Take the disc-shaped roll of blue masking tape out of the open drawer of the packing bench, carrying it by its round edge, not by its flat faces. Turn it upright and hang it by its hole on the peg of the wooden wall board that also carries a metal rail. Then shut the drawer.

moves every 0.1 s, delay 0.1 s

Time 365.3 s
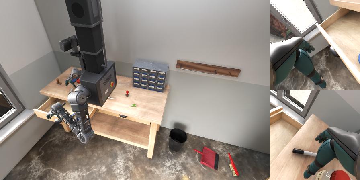C540 R314758582501600500404501529096t515488623i521606624m504606625r487607622e412751606 L309773478499600500595501470096t515512623i521394624m504394625r487393622e402757421

hold
Lt500501499i500498499
Lt500508497i500491496m500495498r500498499
Lt499515492i500485492m500486492r500491495
Lt501520487i500480486m500484489r500485490
Lt501516487i500482486m500485489r500483488
Lt500510491m500491492r500489492
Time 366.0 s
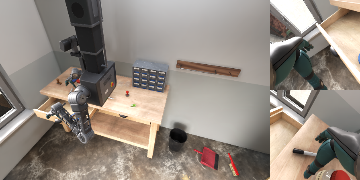C540 R314758582501600500404501530096t515488623i521606624m504606625r487607622e412751606 L309773478499600500595501470096t515527616i521381618m504381618r487384616e402757421

Lt499505495m500493494r500492494
Lt499501498i500498498r500495495
Lt500499501i500502501m500499500r500499499
L502501503t500497502i500504502m500501501r500502502
L504502508500501500500t500489507i500509505m500505502
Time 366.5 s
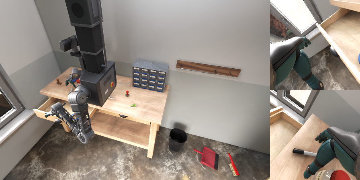C540 R314758582501600500404501530096t515488623i521606624m504606625r487607622e412751606 L309773478499600500595501470096t515536607i521371608m504370609r487371606e402757421

L509505518500503500500t500494504i500503502m500502501
L515508528500504500500t500488508i500506504m500504502
L520511537500505500500t500501500i500499500m500500501
L524513543500505499500t500493504i500505503m500503502
L525516545500506499500t500508495i500496498m500499500
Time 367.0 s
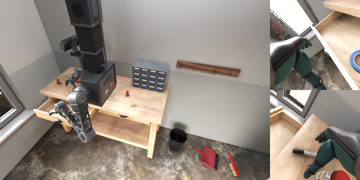C540 R314758582501600500404501530096t515488623i521606624m504606625r487607622e412751606 L314775488499600500594501465096t515525615i521379613m504375612r487373608e403758425

L524519545500506500500e501503512
L523522544500506500500i500495497e494502504
L523525542501506500500e494502506
L520528538501505500500e493502505
L518530532501504499500e490502503
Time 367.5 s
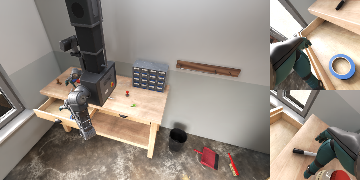C540 R314758582501600500404501530096t515488623i521606624m504606625r487607622e412751606 L325785510499600499590500456096t515532610i521374611m504374612r487373608e403760431

L513525523500503499500e491501502
L508518514500502500500
L505510508
L502505503500501500500
hold
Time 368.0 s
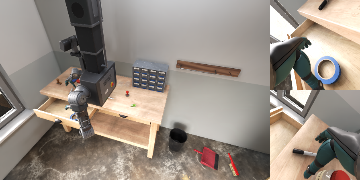C540 R314758582501600500404501530096t515488623i521606624m504606625r487607622e412751606 L331796521500600500588500452096t515532610i521374610m504374612r487373608e400760433

hold
hold
L499504500
L498511500
L496522501
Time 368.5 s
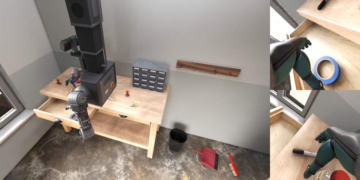C540 R314758582501600500404501530096t515488623i521606624m504606625r487607622e412751606 L331797522500600500587500451096t515532610i521374610m504374612r487373608e400761433

L495531501501500500500t500497503i500505504m500504504r500506504
L496536501t500495504
L497537501i500505504m500505504r500506504
L499535501500499500500i500505504m500506504r500504504
L499530501t500498501i500505504m500505504r500504503
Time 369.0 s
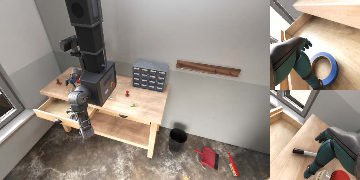C540 R314758582501600500404501530096t515488623i521606624m504606625r487607622e412751606 L329812522500600500587500451096t515528614i521379614m504378616r487379612e400761433

L500523500t500498501i500505504m500505504r500505503
L500516499t500497502i500506504m500505504r500506504
Lt500496502i500507504m500506503
L500502500t500496502i500507504m500506503r500505503
Lt500496503i500507504m500506503r500506503
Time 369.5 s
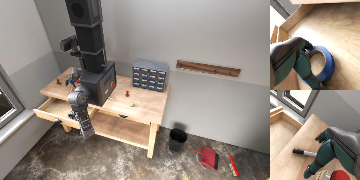C540 R314758582501600500404501530096t515488623i521606624m504606625r487607622e412751606 L329822522500600500588500452096t515524616i521388621m504387622r488386618e400761434

Lt500496503i500504502m500506503r500506503
Lt500501499i500501500m500506501r500505502
Lm500507501r500505501
Lr500505500
Lm500503501r500505500
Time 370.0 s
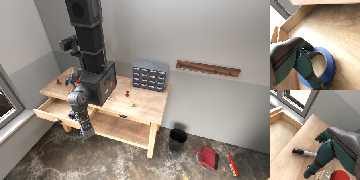C540 R314758582501600500404501530096t515488623i521606624m504606625r487607622e412751606 L329822522500600501588501452096t515523617i521392623m504393624r488394622e400761434

Lm500504501r500505500
Lm500507501r500505500
Lm500506501r500505500
R500497499 L501499499m500506500r500505500
R499492498500499501500 L502493499500501500500m500506500r500505500
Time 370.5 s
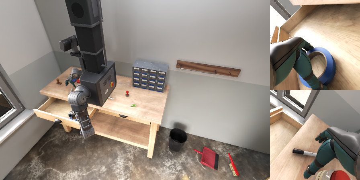C540 R314758582501600500404501530096t515488623i521606624m504606625r487607622e412751606 L329822522499600501588501452096t515523617i521392623m504396625r488403622e400761434

R497481496500498503500 L501481500500502502500m500506500r500505500
R495469495501498506500 L500466501500502504500m500506500r500499500
R493458493501497507500 L499454501499503506500t500495503i500505502m500502501r500496500e499499492
R492451492501496508500 L499446502499504508500t500485506i500511504m500505501e497499492
R491448491501496508500 L499443504499504510500t500474507i500516504m500508500r500498500e496499495
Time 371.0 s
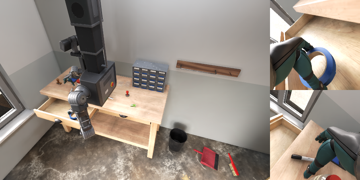C540 R312747580494600501404494527096t515488623i521606624m504606625r487607622e408749606 L329810522494600500586505450096t515523617i521393624m504401625r488405622e401760432

R492447491501496509500 L499443506499505511500t499474506i500518504m500512500r500503500e496500498
R492447491501496509500 L499444508499506512500t498478504i499520505m500515500r500505501
R492447491501496509500 L498444509499507513500t497480504m500517500
R491446490501496509500 L497445512500507515500i500521505r500504500
R491447491501496509500 L496447514500507517500
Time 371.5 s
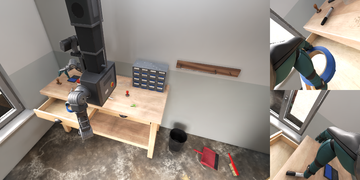C540 R308720575479598501404479520096t515488623i521606624m504606625r487607622e394743605 L328782525475597500579520442096t517517621i521392623m504398625r487404622e398760431

R491448491501496509500 L497449516499508517500t495480503r501504500
R491448491501496508500 L496451517499508517500r501501500
R491447490501496509500 L495453517499508518500
R492447491501496509500 L495455517499508518500t495481503r501504501e477500509
R492448491501496509500 L496455517499508518500
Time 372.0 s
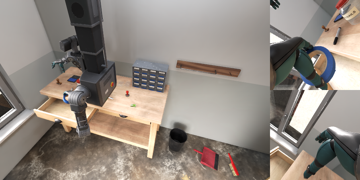C540 R302693571464593501407465513096t515488623i521606624m504606625r487607622e378732603 L325756533448585503561540432096t517517621i521392623m504397625r487402621e391762436

R491448491501496509500e475469499 L496455517499509518500t494482503m501518501r501506501
R491448491501496509500e480463508 L495455517499509518500
R492447491501496509500e482461509 L495455517499508518500
R492447492501496509500e483462504 L495454517500508518500
R491448491501495509500e486461506 L495455517500508518500t495482503r500505501
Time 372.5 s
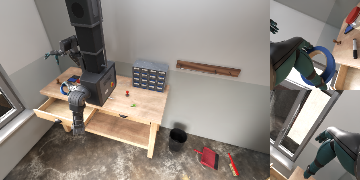C540 R298667566451587499413451506096t515488623i521606624m504606625r487607622e366715604 L322732541425565510536553423096t515518621i522393624m505397625r488403622e378761441

R491448491501495509500e489461506 L494455516499509518500
R491447491501496509500 L494456517499509517500
R491448490501496509500e491463501 L494456517499508517500
R491448490501496510500e494462503 L494456516499508518500t496484502i499522505
R492450493501496509500e495464500 L494457516499508518500
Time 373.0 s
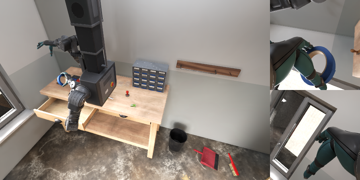C540 R293640561438579496421438499096t515488623i521606624m504606625r487607622e360695605 L318709550411540521507558419096t515518621i522393624m505397625r488403622e362756448

R493454493501496508500e495469496 L494459514500508516500
R494464493500497507500e498474499 L495468511500506513500
R496475495500498505500e502480504 L497478508500504509500e487493503
R498486498500499503500e503487505 L499488505500503505500e489493502
L500495502
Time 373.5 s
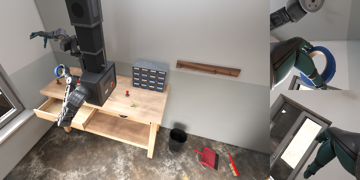C540 R289620558430571494429430494096t515488623i521606624m504606625r487607622e358680605 L316691557406519530485556418096t515517620i522394624m505398625r488403622e349749451

R499499500
hold
hold
Lt497485503m499516500r501504500
B498500498
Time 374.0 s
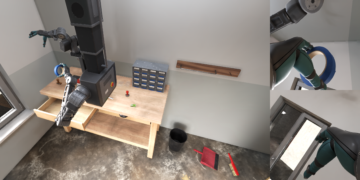C540 R289618557429570493431428494096t515488623i521606624m504606625r487607622e359679606 L315689558407516532482555419096t514518620i522395624m505399625r488404622e347748451

B496500495
B492500491
B488500488
B484500484
Lt498484503i499519504 B481499480
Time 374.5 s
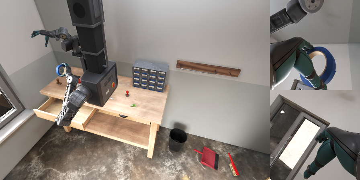C540 R293618560428570495430428495096t515488623i521606624m504606625r487607622e364679607 L320689559407516534480555419096t515518620i521395624m504399625r488404622e348748452

B477499477
B474499473
B470498470
B466497466
B462496463
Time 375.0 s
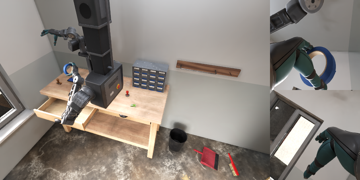C540 R311618568428570501430428502096t515488623i521606624m504606625r487607622e384679608 L338689565411516542472555421096t516518620i521395624m504399625r488404622e355748455

B458494460
B454492458
B451491455
B447489452
B444486449
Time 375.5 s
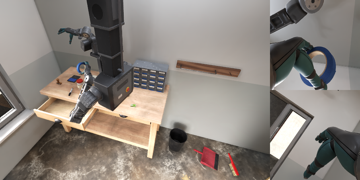C540 R344618578429570512431428512096t515488623i521606624m504606625r487607622e420679608 L370689572418516555461555426096t516518620i521395624m504399625r488404622e371748460

B441482447
B439479445
B436476444
B434473442
B433469440
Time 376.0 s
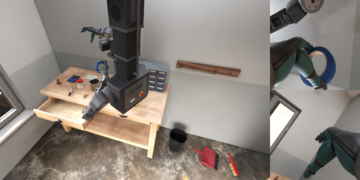C540 R393618589433570525435428525096t515488623i521606624m504606625r487607622e471679603 L417689578430516569448555435096t516518620i521395624m504399625r488404622e395748467

B433465439
B433461438
B433458437
B433454436
B435450436
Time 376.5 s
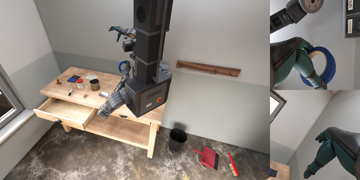C540 R454618596440570539442428538096t515488623i521606624m504606625r487607622e533679592 L475689579446516583435555447096t516518620i521395624m504399625r488404622e430748476

B437447436
B439445436
B442443436
B446441437
B450439438
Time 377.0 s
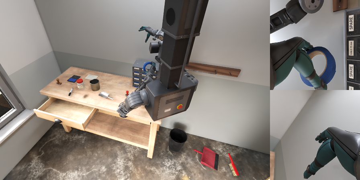C540 R523618596450570551452428550096t515488623i521606624m504606625r487607622e598679574 L540689576466516593425555463096t516518620i521395624m504399625r488404622e472748484

B453438439
B457438440
B461439441
B465440442
B469441444
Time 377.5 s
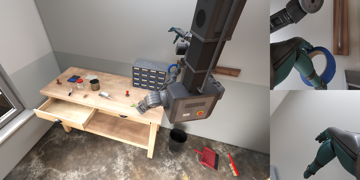C540 R589618591462570561463428559096t515488623i521606624m504606625r487607622e658679553 L601689567486516598419555480096t516518620i521395624m504399625r488404622e516748491

B473443446
B477446448
B480448451
B483451454
R500500500 B486454456
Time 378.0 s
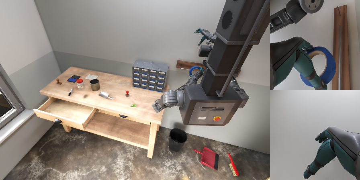C540 R643618582473570567474428565096t515488623i521606624m504606625r487607622e706679531 L651689557504516599417555495096t516518620i521395624m504399625r488404622e554748496

B489457458
B491461462
B492464465
B494468468
B496472471
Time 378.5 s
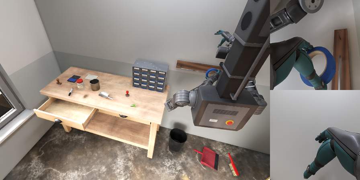C540 R683618573483570570484428568096t515488623i521606624m504606625r487607622e739679512 L687689546518516597417555506096t516518620i521395624m504399625r488404622e584748499

B497476475
B497479479
L499500500 B498483482
B499486486
B500490489
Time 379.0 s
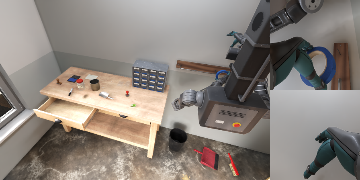C540 R704618566488570571489428569096t515488623i521606624m504606625r487607622e756679501 L706689540525516595418555512096t516518620i521395624m504399625r488404622e601748501

B500494493
Lt496484503m501515500r500503501
hold
hold
hold
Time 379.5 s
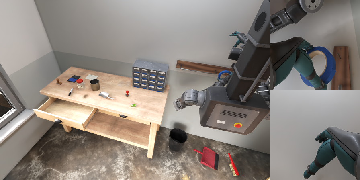C540 R708618565489570571490428569096t515488623i521606624m504606625r487607622e761679498 L710689539527516595418555514096t516518620i521395624m505399625r488404623e605748502

hold
L506503502
L513507504501500501500
L525514508502501503500
L535520511502502505500
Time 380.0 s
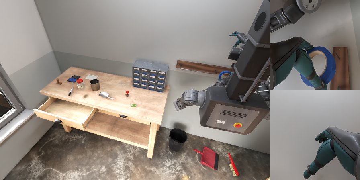C540 R708618565490570571490428569096t515488623i521606624m504606625r487607622e761679498 L713691540527516595417555514096t516518620i521395624m505399625r488404623e606748502

L543526515502502505500
L546527517502502505500
L543525522502502505500
L537521527502501504500
L528517532
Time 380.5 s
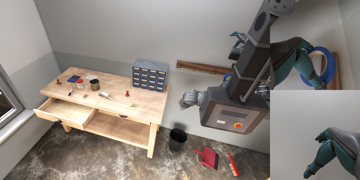C540 R708618565490570571490428569096t515488623i521606624m504606625r487607622e761679498 L734703549528515595413546519096t516518620i521395624m505399625r488404623e617746503

L521514534501501501500
L515509535
L512507534
L509505527e507490509
L506505519
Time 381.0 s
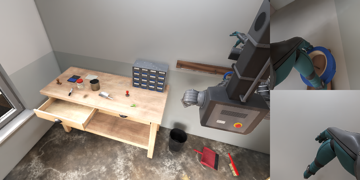C540 R708618565490570571490428569096t515488623i521606624m504606625r487607622e761679498 L743709566529514595413545520096t516518620i521395624m505399625r488404623e624742506

L503502510
L501501504
hold
Lt497484504m499516501r501503500
hold
L500501500
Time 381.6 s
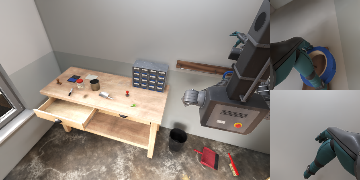C540 R708618565490570571490428569096t515488623i521606624m504606625r487607622e761679498 L744709570529514595413545520096t516518620i521395624m505399625r488404623e625740508

L500503500
L500506500
L500506499
L500507500
L500506500
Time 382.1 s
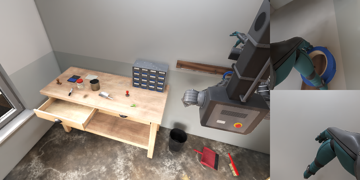C540 R708618565490570571490428569096t515488623i521606624m504606625r487607622e761679498 L744711570529514595413545520096t517519620i521395624m504399626r488404622e625741507

L500506500
L500500500
hold
hold
hold
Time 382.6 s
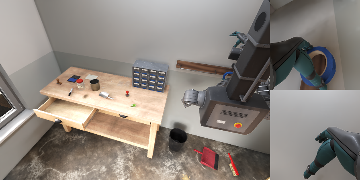C540 R708618565490570571490428569096t515488623i521606624m504606625r487607622e761679498 L744712570529514595413545520096t516519621i521395624m504398626r488403622e625741507

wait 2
L499500499t497489503i500514504m500512501r501503500
Lt499497501i500504501m500503500r500501500
Lt500501499i500500499m500499500r500499500
Lt500503498i500498498m500497500r500496500
Lt500505497i500495497m500494498r500493500
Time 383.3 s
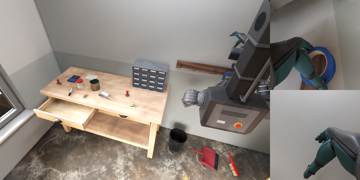C540 R708618565490570571490428569096t515488623i521606624m504606625r487607622e761679498 L744712570529514595413545520096t516520620i521393623m504397626r488403622e625741507

Lt500510493i500482488m500479487r500475489
Lt501511492i500483489m500483489r500479489
L500499499t498507494m500487491
L498499495t499503496i500496497m500494495r500491494
L496498489m500496497r500494496
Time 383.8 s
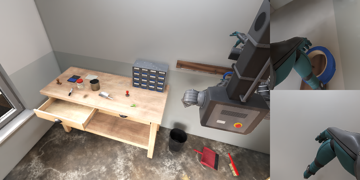C540 R708618565490570571490428569096t515488623i521606624m504606625r487607622e761679498 L744712569529514595413545520096t516533611i521375611m504377614r488379612e625741507

L492497476
L488495464t500496503i500505504m500504504r500506504
L481497457500502501500t500494504r500505504
L474500457500504502500i500505504m500505504r500505504
L465509465501509505500t500497502i500505504m500506504r500505504
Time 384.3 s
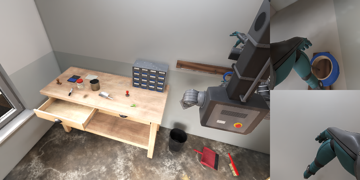C540 R708618565489570571490428569096t515488623i521606624m504606625r487607622e761679498 L739710556530514594413545520096t515530612i521378614m504377615r488378612e620745503

L458518475502512507500i500505504m500505504r500505504
L453525486502515508500t500499501i500506504m500505504r500505504e426484518
L452527490502517508500t500498501i500507504m500505503r500506504
L452527493502517508500t500496503i500507504m500506503r500507504
L452527494502517509500t500495503i500506503m500506503r500507503
